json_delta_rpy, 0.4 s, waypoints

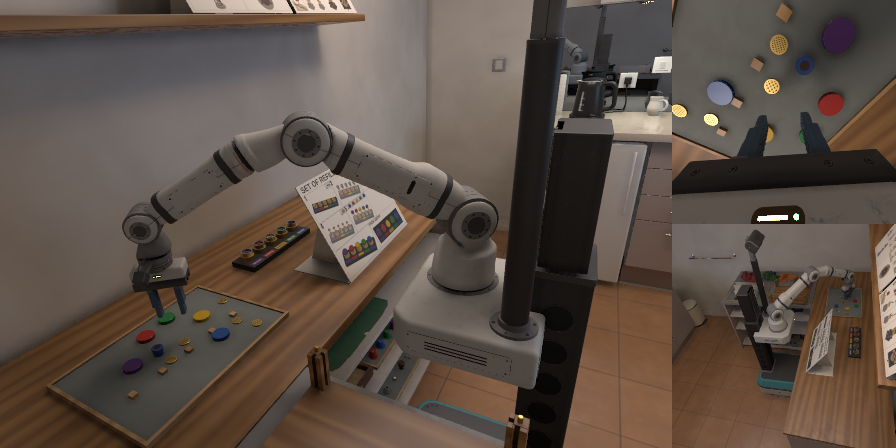R 621 395 85, 3 -5 -100, 80 61 0, 41. Base. Camera -134 900 625, 47 -79 -40, -87 -48 -8

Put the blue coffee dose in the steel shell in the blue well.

{"arm": {"position": {"x": -8.1, "y": 63.5, "z": -17.6}, "rotation": {"roll": 2.6, "pitch": 1.7, "yaw": 0.9}}}
